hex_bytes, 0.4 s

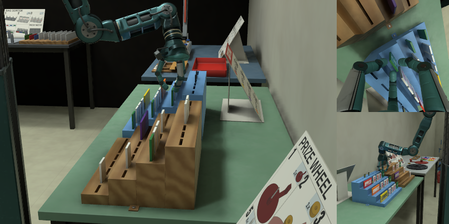R 14 346 1393, -5 100 3, -40 -4 91, 30, tips 0 -23 152, 20 12 152, -20 12 152. Base. Camera 519, 0 30 95, 100 1 0

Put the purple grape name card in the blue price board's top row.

AB25D48216E4715819C6B8007E9800800800800800800800800800800
